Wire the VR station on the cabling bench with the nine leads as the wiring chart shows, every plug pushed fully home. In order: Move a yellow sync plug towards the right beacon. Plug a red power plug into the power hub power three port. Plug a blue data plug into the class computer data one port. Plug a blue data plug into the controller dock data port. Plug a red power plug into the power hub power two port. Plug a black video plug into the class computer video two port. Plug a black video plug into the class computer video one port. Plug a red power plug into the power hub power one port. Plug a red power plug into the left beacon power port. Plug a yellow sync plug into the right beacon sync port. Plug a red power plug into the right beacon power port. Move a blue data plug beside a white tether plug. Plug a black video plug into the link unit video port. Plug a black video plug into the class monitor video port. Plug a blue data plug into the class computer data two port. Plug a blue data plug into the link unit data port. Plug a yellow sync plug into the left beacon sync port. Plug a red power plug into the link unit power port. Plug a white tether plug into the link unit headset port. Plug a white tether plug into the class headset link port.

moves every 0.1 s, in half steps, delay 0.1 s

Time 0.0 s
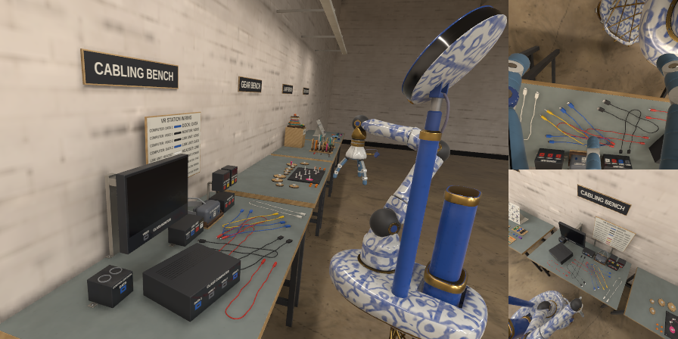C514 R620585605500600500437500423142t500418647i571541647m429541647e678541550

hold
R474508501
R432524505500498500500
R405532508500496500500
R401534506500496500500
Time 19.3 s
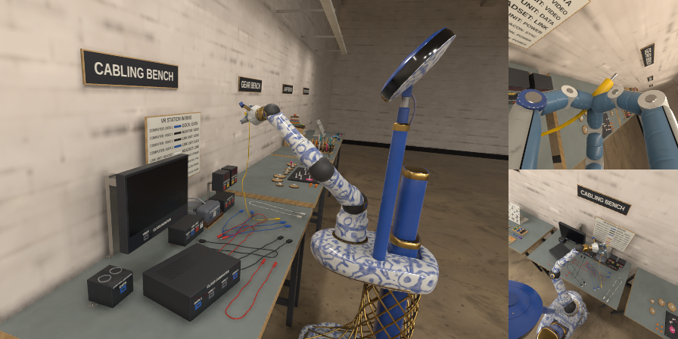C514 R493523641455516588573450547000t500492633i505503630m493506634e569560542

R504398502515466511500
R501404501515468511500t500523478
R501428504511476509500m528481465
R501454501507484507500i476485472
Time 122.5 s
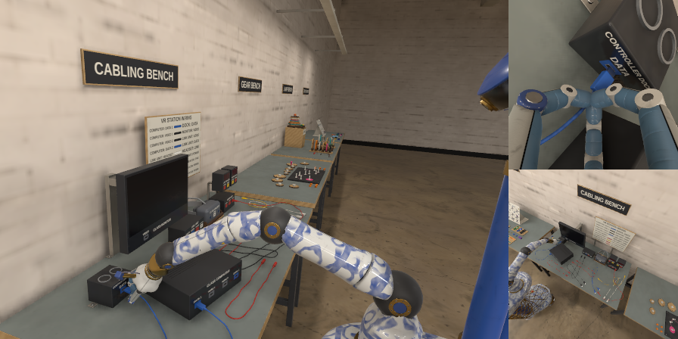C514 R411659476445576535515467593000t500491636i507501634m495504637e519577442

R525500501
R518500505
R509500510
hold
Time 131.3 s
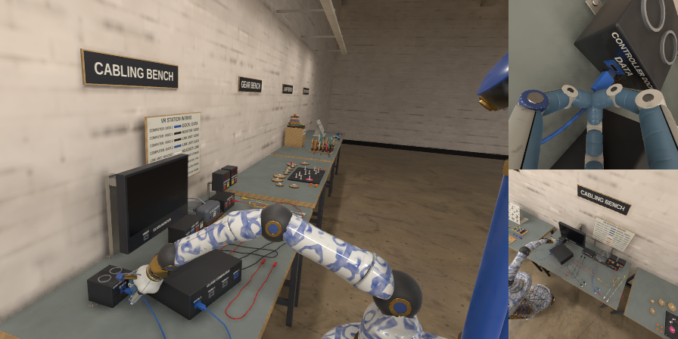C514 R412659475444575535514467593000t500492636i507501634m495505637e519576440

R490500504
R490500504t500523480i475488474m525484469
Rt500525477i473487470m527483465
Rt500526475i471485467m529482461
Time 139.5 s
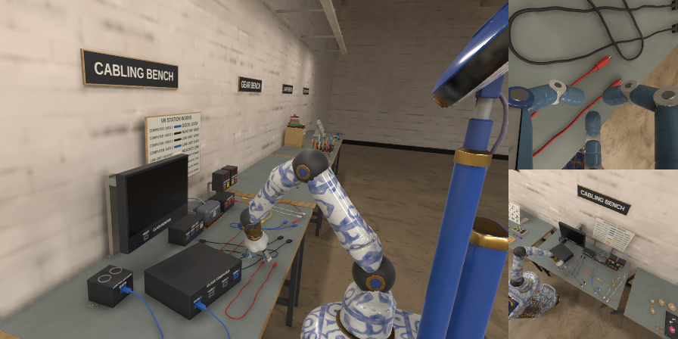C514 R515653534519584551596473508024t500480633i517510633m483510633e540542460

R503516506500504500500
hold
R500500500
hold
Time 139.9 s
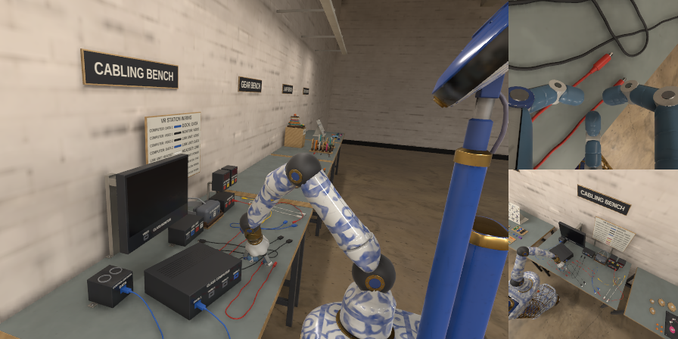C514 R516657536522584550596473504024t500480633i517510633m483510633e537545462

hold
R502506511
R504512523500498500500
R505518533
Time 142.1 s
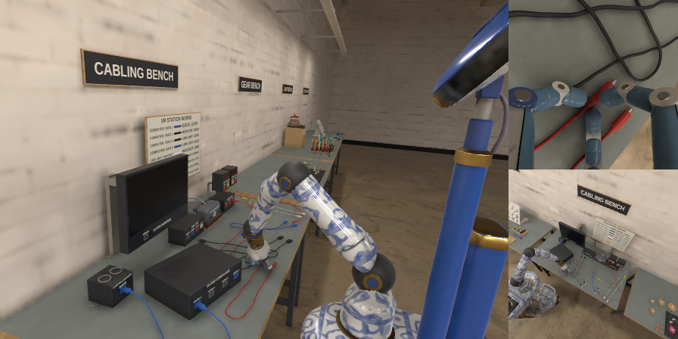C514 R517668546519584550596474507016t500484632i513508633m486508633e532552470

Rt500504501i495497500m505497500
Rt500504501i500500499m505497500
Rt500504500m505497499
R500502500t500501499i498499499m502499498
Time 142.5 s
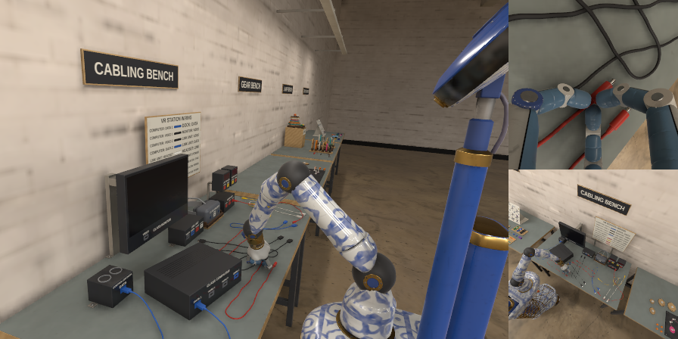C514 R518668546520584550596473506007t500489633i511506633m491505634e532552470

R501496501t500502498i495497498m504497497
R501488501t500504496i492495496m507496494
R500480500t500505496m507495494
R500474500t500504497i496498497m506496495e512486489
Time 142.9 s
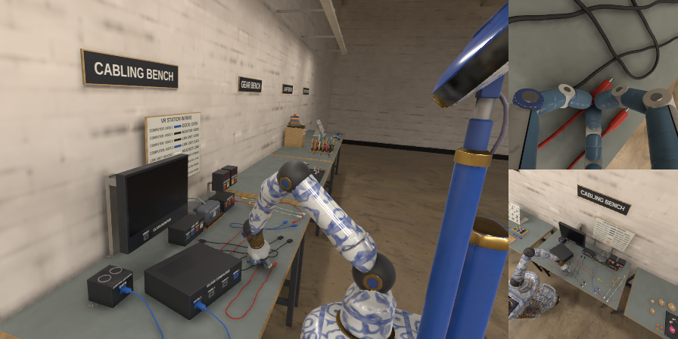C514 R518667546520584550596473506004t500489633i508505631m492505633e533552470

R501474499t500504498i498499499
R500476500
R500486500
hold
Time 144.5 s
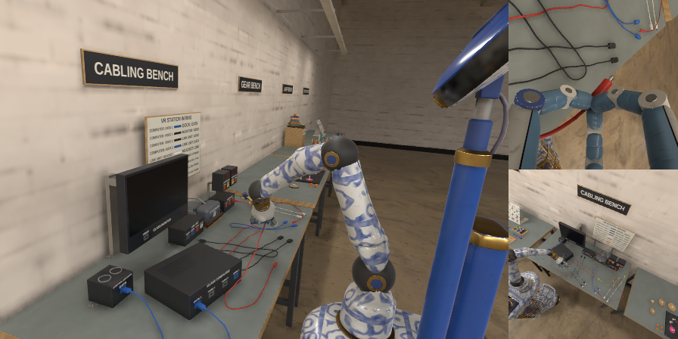C514 R518617544514570570592465517001t500491633i505503630m493506633e558531454

R502394493520484495500t500515489i485492487m519487482
R502394493520484495500t500515488i485491486m520487481
R502394493521486497500t500516488i484491486m520486480
R500394494521486497500t500516487i483490485m521486479
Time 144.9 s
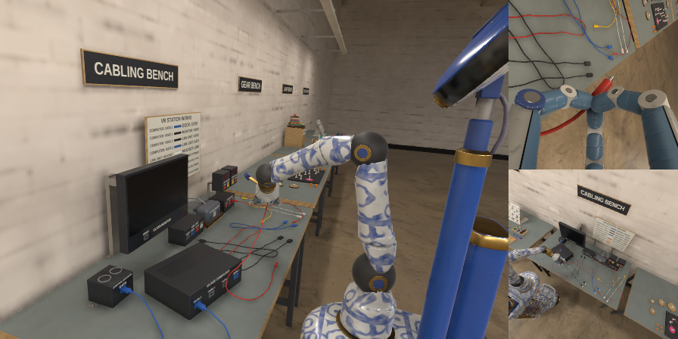C514 R519593543507559580589460522000t500491633i505503630m493506634e574526449

R500394497520486498500i483490484m522486478
R501394499521486500500t500517486i482490483m522485477
R501394499521484500500t500518485i481489482m523485476
R499394499521484500500
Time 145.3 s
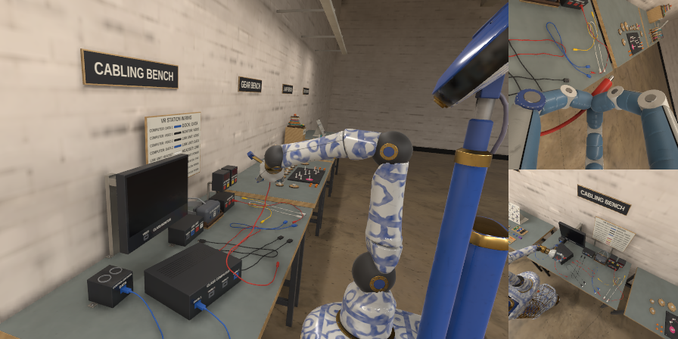C514 R519567542496545589586456526000t500491633i505503630m493506634e592525447

R500392500521486500500t500519484i480489480m524484474
R500394500521486503500
R501394499521484503500t500520483i479488479m525484472
R501394499521484503500t500520482i479488478m525483471
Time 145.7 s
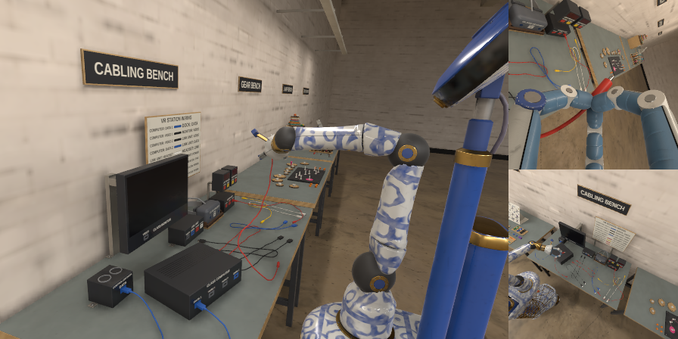C514 R518546542486533594584453528000t500491633i505503631m493506634e599526446

R501394501520484504500t500521482i478487477m526483470e531506505
R501396501520484504500e528506507
R503394500521486505500t500522480i477487475m527482468
R501394499521486505500
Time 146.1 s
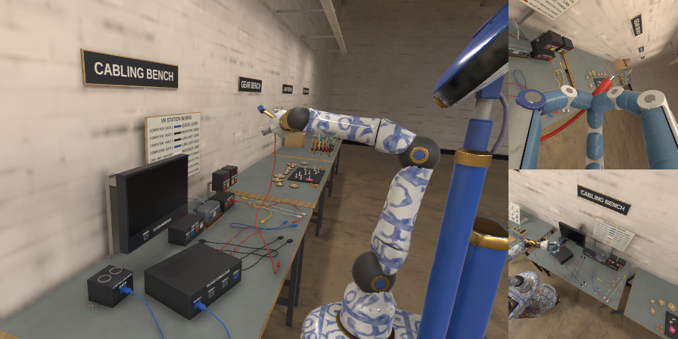C514 R519522542475518595581451531000t500491634i505503631m493506634e606527447

R500394500521484505500t500523479i476486473m528482466
R501400501519484507500
R501426501514488506500t500523478i476486471m529481464
R500452500510492505500
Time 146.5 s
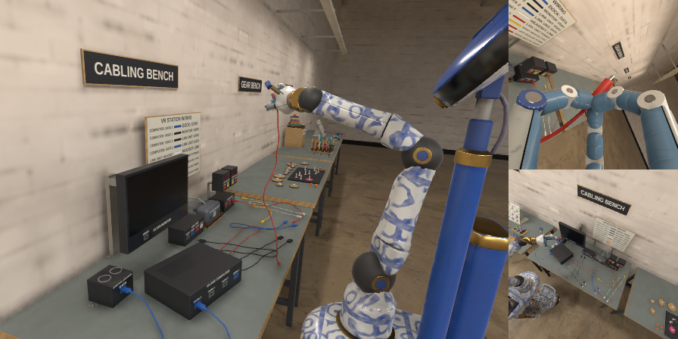C514 R519499542464504593580450533000t500492634i505503631m493507634e608528447

R499464501508494503500t500522480i477486474m528482467
R500464500508494503500t500519484i480488480m524484474
R500466500507496502500t500518485i481489482m523484476
R500464500507496502500
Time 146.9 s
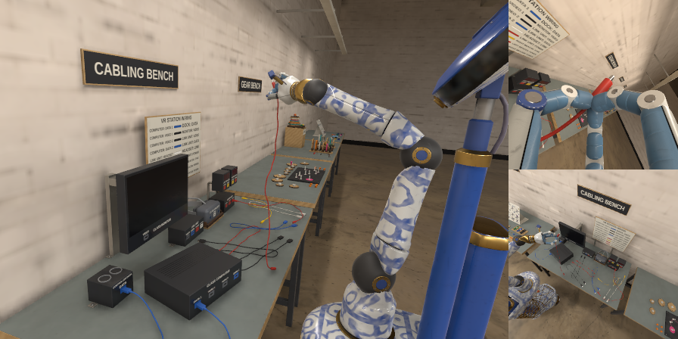C514 R519491542460498591580450534000t500491634i505503631m493506635e608528448

R499464501505494503500
R501464501505494503500
R500466500507494505500
R501466501508496503500
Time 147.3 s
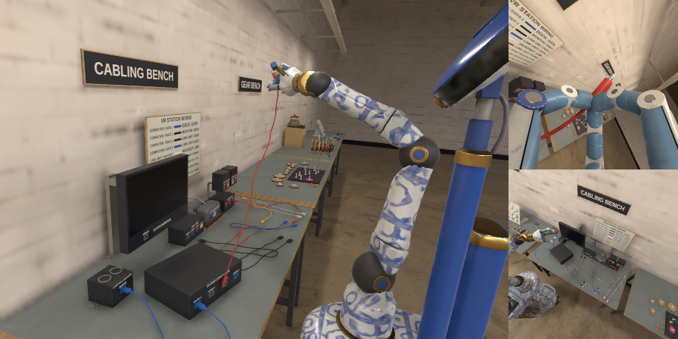C514 R519483542456494590579450535000t500491634i505503631m493506635e607527449

R501464501507496502500
R501460499507494505500
R500446500510492505500
R500432500511490506500
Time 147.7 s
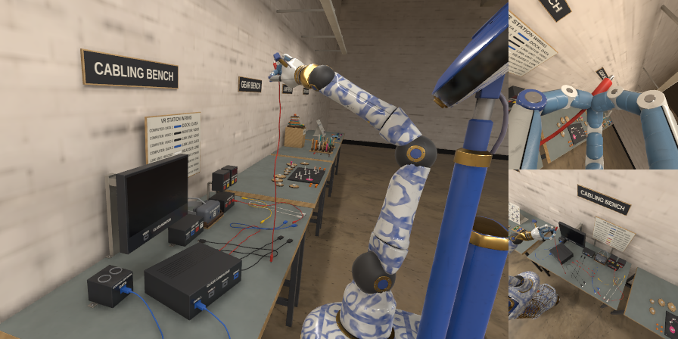C514 R519474542453488587579451536000t500491634i505503631m493506635e606527450

R500440500510492505500t500519484i480488480m524484474
R501458501t500521481i478487476m526483469
R501476501i478487477m526483470
Rt500518484i481489481m523484475
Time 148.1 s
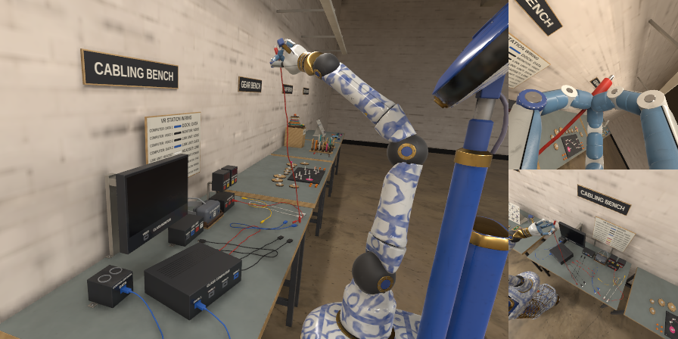C514 R519462542449482584579451537000t500491634i505503631m493506635e601527453

hold
hold
hold
hold
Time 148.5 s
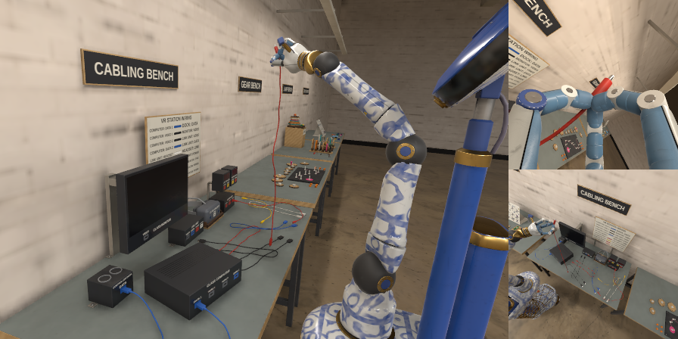C514 R519462542449482584579451537000t500491634i505503631m493506635e600527453

hold
hold
hold
hold
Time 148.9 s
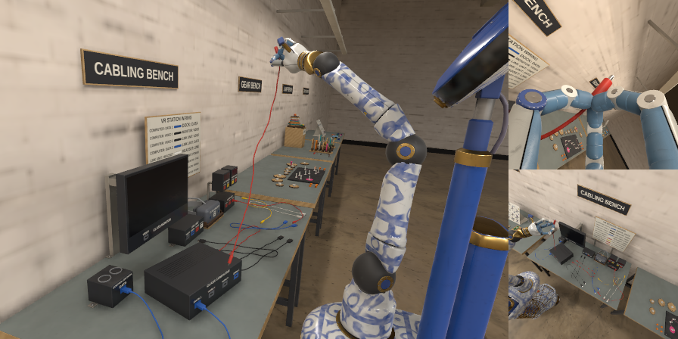C514 R519462542449482584579451537000t500491634i505503631m493506635e600527453

hold
hold
hold
hold
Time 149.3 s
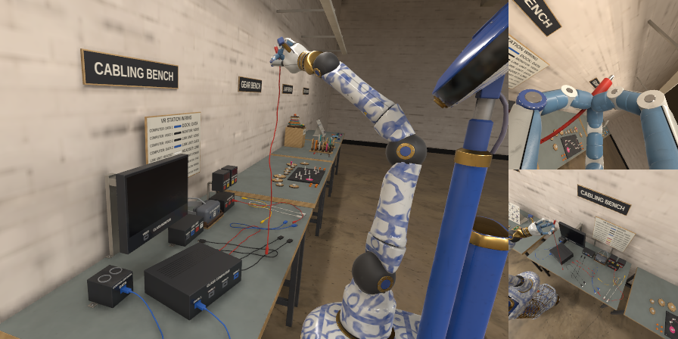C514 R519462542449482584579451537000t500491634i505503631m493506635e600527453

hold
hold
hold
hold
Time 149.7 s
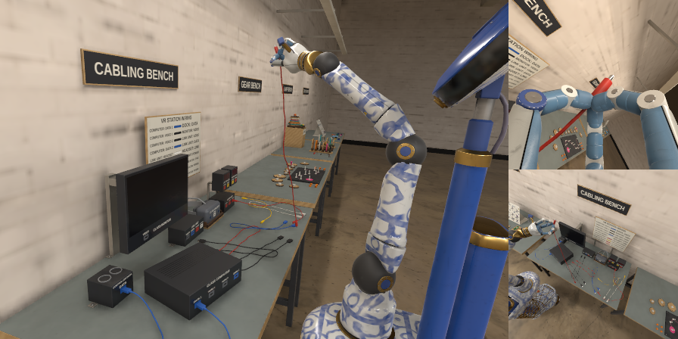C514 R519462542449482584579451537000t500491634i505503631m493506635e600527453

hold
B500499500
B500496500
B501493500
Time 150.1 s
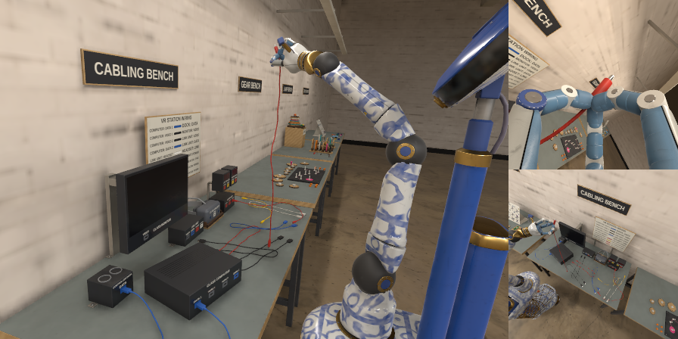C514 R519462542449482584579451537000t500491634i505503631m493506635e601527453

B501490500
B501486500
B501483500
B501480500
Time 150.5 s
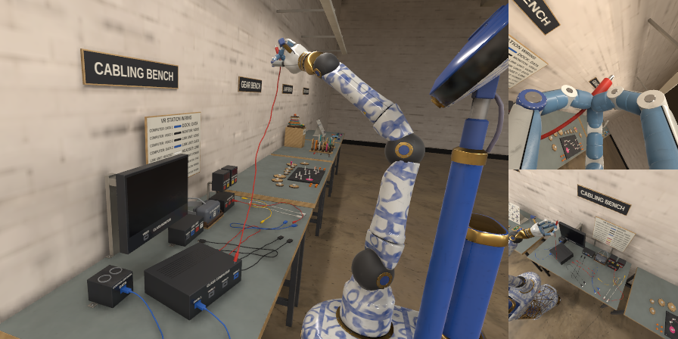C514 R520462547449482584579451537000t500491634i505503631m493506635e602527457

B501477500
B501473500
B502471500
B502468500
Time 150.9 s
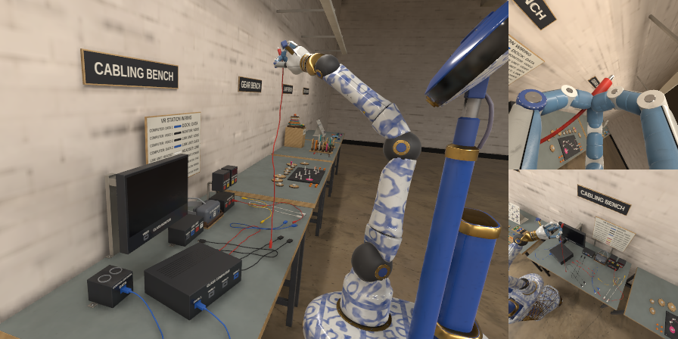C514 R523462558449482584579451537000t500491634i505503631m493506635e604527467

B502465500
B502462501
B502460501
B502457500
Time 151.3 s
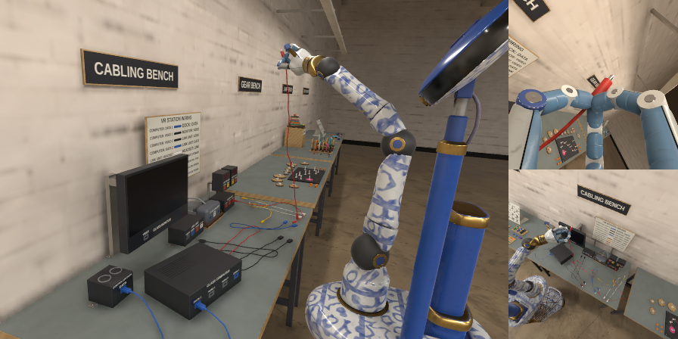C514 R527462573449482584579451537000t500491634i505503631m493506635e608527482

B503455500
B503453500
R499500501 B503451500
B503449500
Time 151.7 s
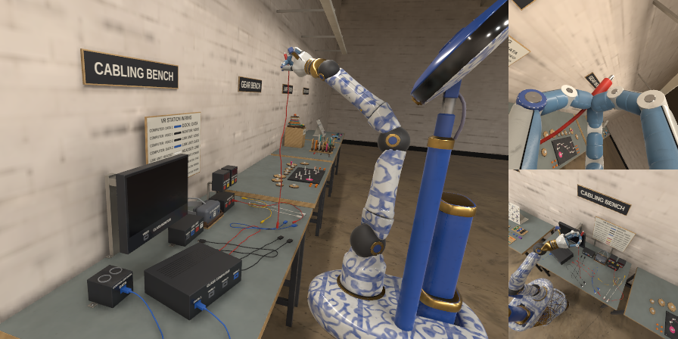C514 R532462593449482584579451537000t500491634i505503631m493506635e614527501

B503447500
B503445501
B503444501
B503443500
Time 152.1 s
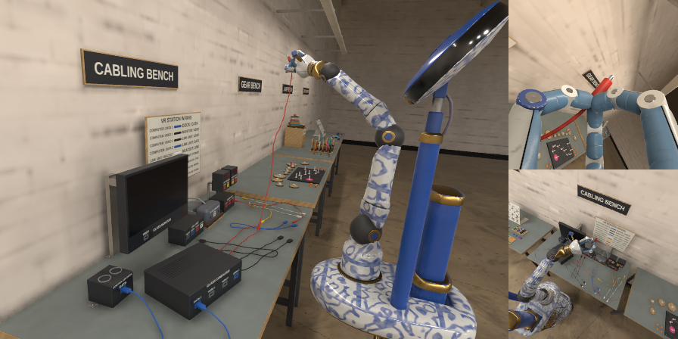C514 R538462615449482584579451537000t500491634i505503631m493506635e620527523

B503442500
B503442500
B503441500
B504440501
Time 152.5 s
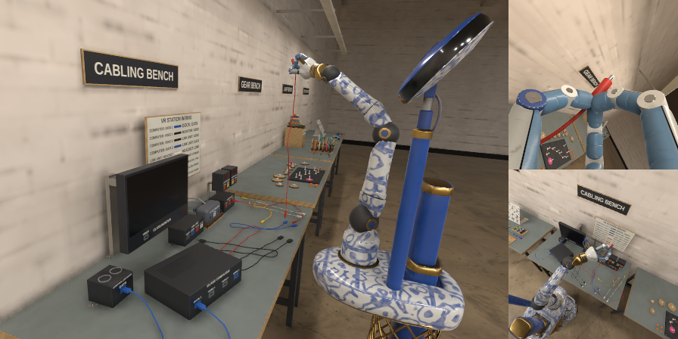C514 R545462640449482584579451537000t500491634i505503631m493506635e627527548

B504439501
B503439500
B503439500
B503440500
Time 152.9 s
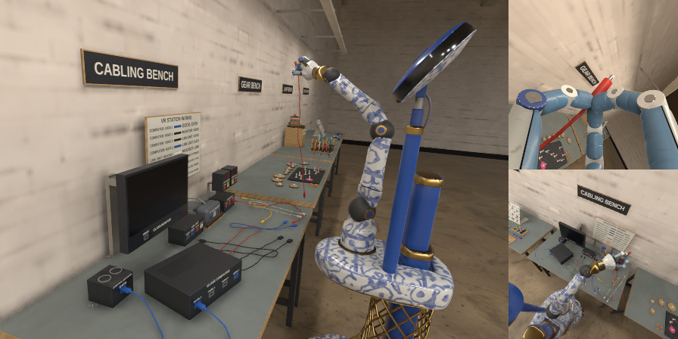C514 R552462666449482584579451537000t500491634i505503631m493506635e634527574

B503441500
B504440501
B504441501
B503443500
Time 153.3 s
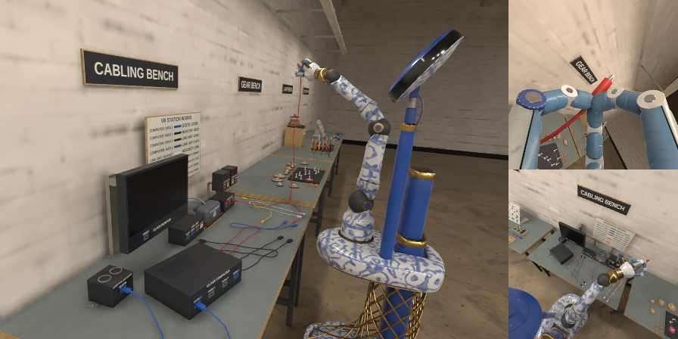C514 R559462691449482584579451537000t500491634i505503631m493506635e641527600

B503444500
B503445500
B503446500
B503448500
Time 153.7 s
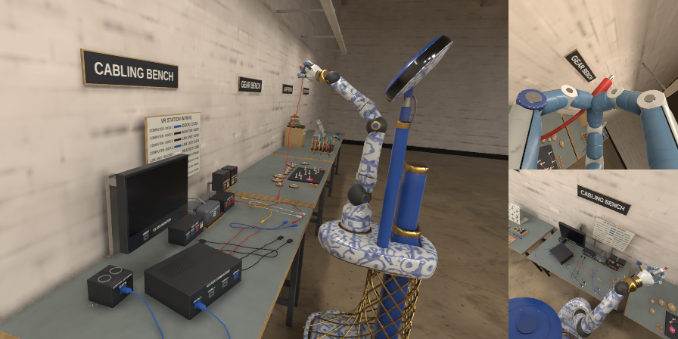C514 R566462718449482584579451537000t500491634i505503631m493506635e649527629

B503450500
B503452500
B502454501
B502456501
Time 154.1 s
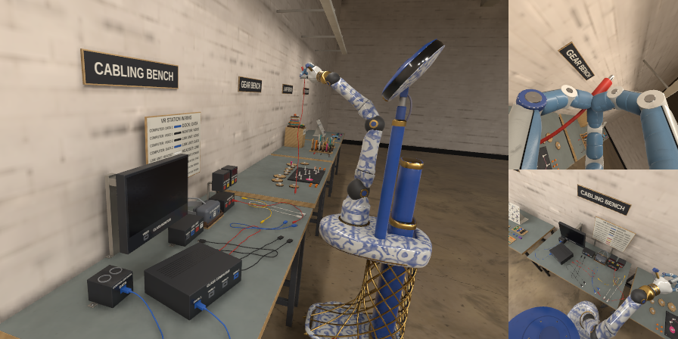C514 R571462736449482584579451537000t500491634i505503631m493506635e653527645

B502459500
B502462500
B502464500
B502466500
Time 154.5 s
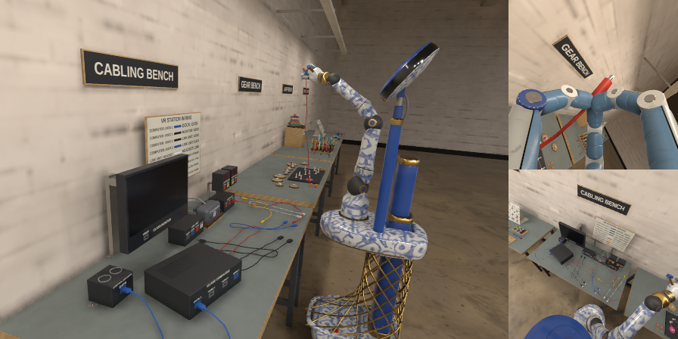C514 R576462753449482584579451537000t500491634i505503631m493506635e658527663

B502470500
B502473500
B501475500
B501478500
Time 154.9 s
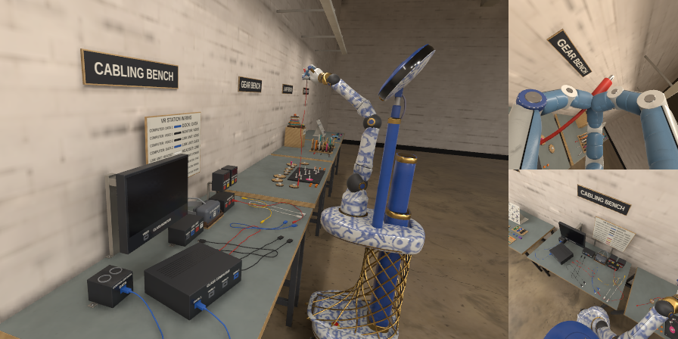C514 R579462766449482584579451537000t500491634i505503631m493506635e661527676

B501482500
B501485500
B501488500
B501492500
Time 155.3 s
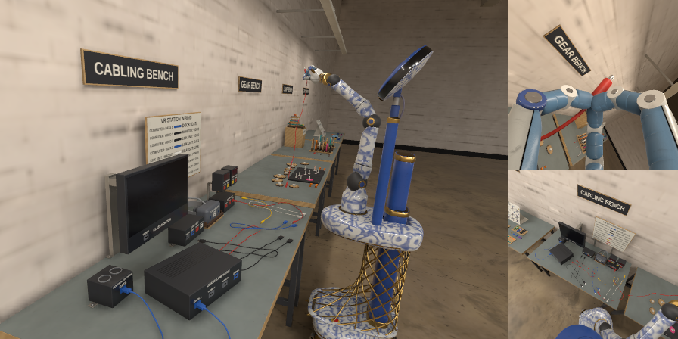C514 R581462773449482584579451537000t500491634i505503631m493506635e664527684

B500495500
hold
hold
hold
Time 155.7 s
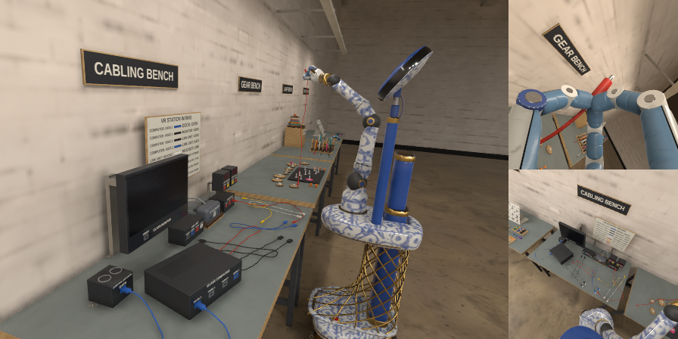C514 R582462775449482584579451537000t500491634i505503631m493506635e664527687

hold
hold
R484500476500496500500
R470502452499492499500
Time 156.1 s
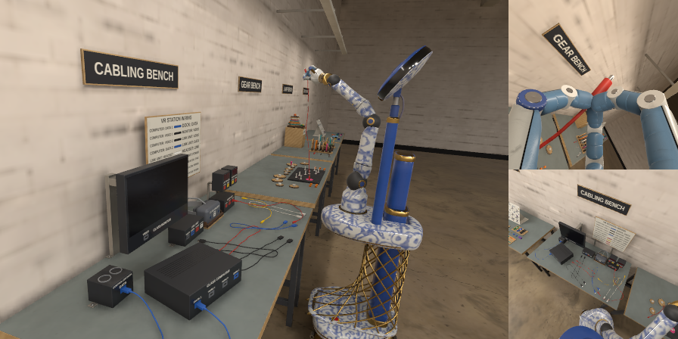C514 R581462775449482584578451538000t500491634i505503631m493506635e664527687

R465502443499492499500
R463502444500492500500t500520482i479488478m525483471
R463502444499492499500t500518484i481489481m523484475
R465502446499492499500
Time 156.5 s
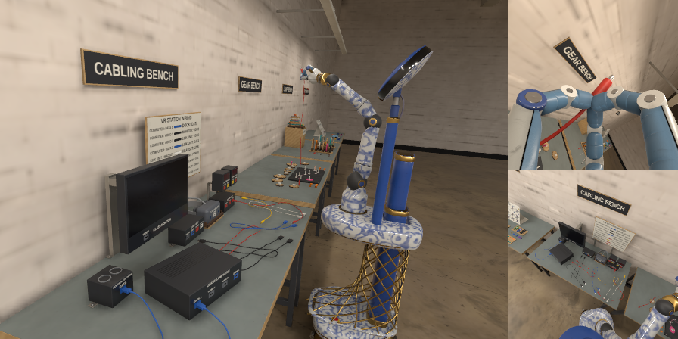C514 R573463762443483581576450542000t500491634i505503631m493506635e665527685

R465502446500490500500
R465502446499490499500
R465502446499492499500t500518485
R463502444499492499500
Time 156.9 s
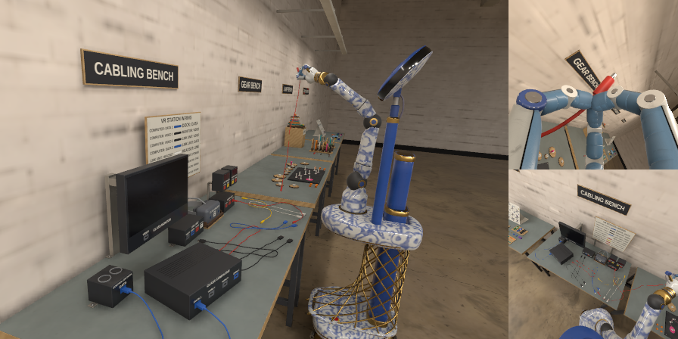C514 R566463750438484577572450548000t500492634i505503631m493506634e664526684

R463502444500492500500
R465502446500492500500
R465502446499490499500
R463502444499490499500
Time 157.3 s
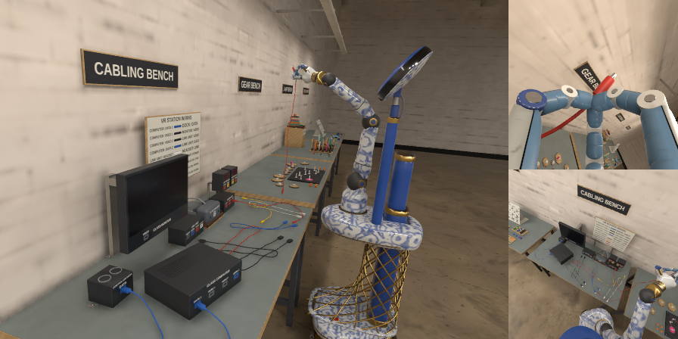C514 R558464737433485573569450552000t500492634i505503631m493506634e662526683

R465502446499492499500
R465502446500492500500
R463502444500490500500
R465502446499490499500
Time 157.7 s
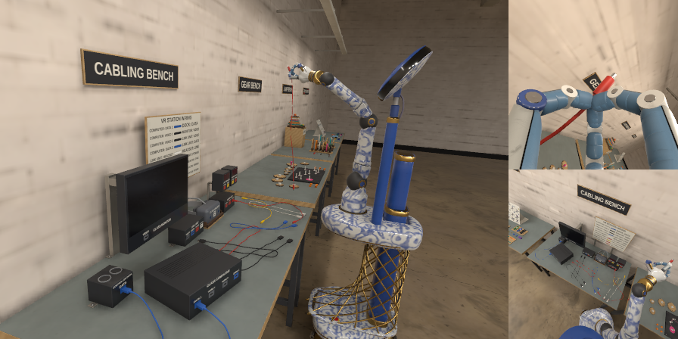C514 R550464725429486569565450557000t500492634i505503631m493506634e658525681

R465502446499492499500
R463502444500492500500
R465502446500492500500
R465502446500490500500
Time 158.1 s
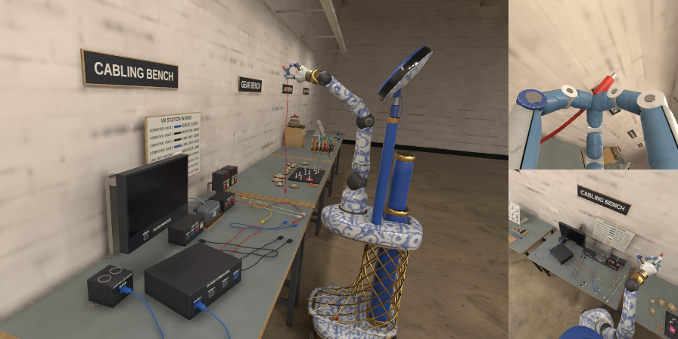C514 R542465712424487564561450561000t500492634i505503631m493506634e653525679

R463502444499490499500
R465502446499492499500
R465502446500492500500
R465502446500492500500
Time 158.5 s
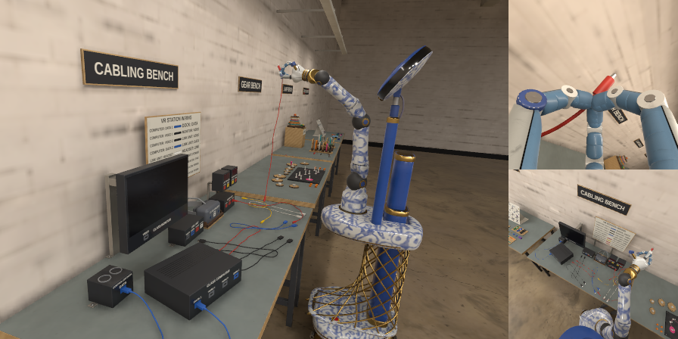C514 R534466700420488559556450566000t500492634i505503631m493506634e646525676

R465502446500490500500
R463502444500490500500
R465502446500492500500
R465502446499492499500
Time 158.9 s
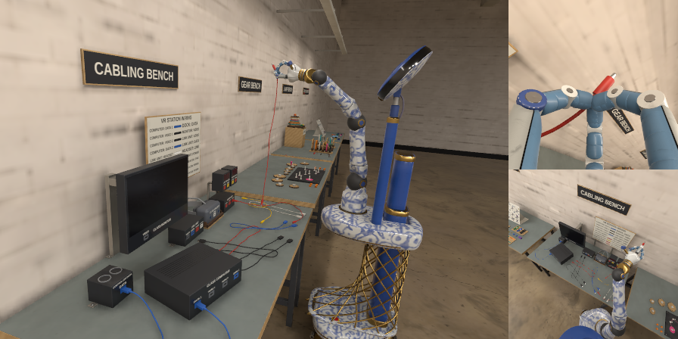C514 R526466687416489554552450570000t500492634i505503631m493506634e639526673

R463502444499492499500
R467506449500492500500
R483526475499494499500
R503548506496496496500
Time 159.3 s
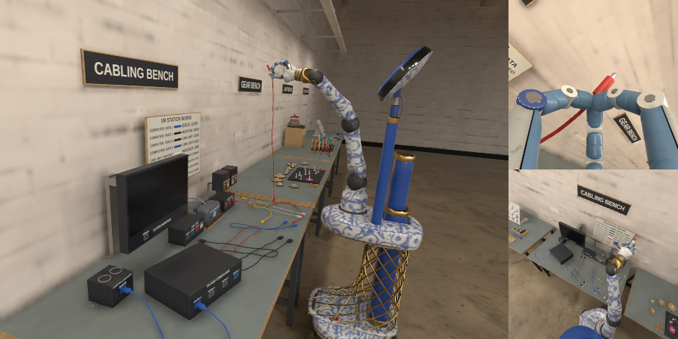C514 R519468676413490549547450573000t500492634i505503631m493506634e629529668

R521568532493498493500t500519484i480488480m524484474
R530580546493498490500t500521481i478487476m526483470
R539578559492498488500t500523479i476486472m528482466
R547568568491498487500t500524478i475486470m528481464
